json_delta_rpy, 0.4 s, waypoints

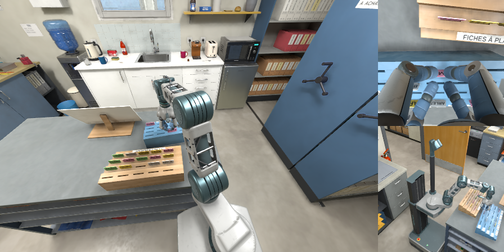R 583 227 158, 0 0 -100, 61 79 0, 21, tips 0 -20 157, 20 0 157, 0 20 157, -20 0 157. Base. Camera 22 155 704, 71 -6 -70, -9 -100 0

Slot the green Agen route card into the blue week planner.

{"arm": {"position": {"x": -97.6, "y": 133.0, "z": 3.6}, "rotation": {"roll": -0.1, "pitch": -0.2, "yaw": -2.4}, "thumb": {"thumb_x": 0.0, "thumb_y": -0.1, "thumb_z": 0.0}, "index": {"index_x": 0.0, "index_y": 0.0, "index_z": 1.0}, "middle": {"middle_x": 0.0, "middle_y": 0.5, "middle_z": 0.1}, "ring": {"ring_x": -0.5, "ring_y": 0.0, "ring_z": 0.1}}}
